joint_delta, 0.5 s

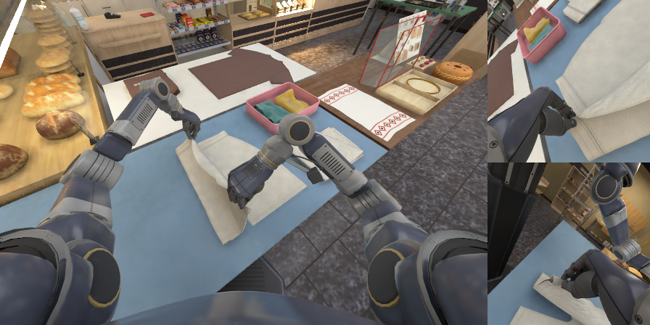R joints 30 53 -65 110 101 -93 -49, 278 3 182, -12 17 -98, -56 80 21, 0, tips 15 41 125, 22 53 126, 2 47 126, -13 47 122, -28 49 109. L joints 30 71 -62 49 72 -80 -44, 624 235 90, -14 21 -97, -55 80 26, 0, tips 16 -39 125, 21 -54 127, 6 -53 126, -13 -47 122, -28 -49 109. Torso joints 601. Base. Head 0 54. Camera 107 1 612, 58 0 -81, 0 -100 0

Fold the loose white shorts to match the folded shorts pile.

R498500499504498502505500t504538480i496478490m503490494r500500500l500500500 L505499500507500498501500t505461479i498525489m499512494r500499500l500500500 B566403526
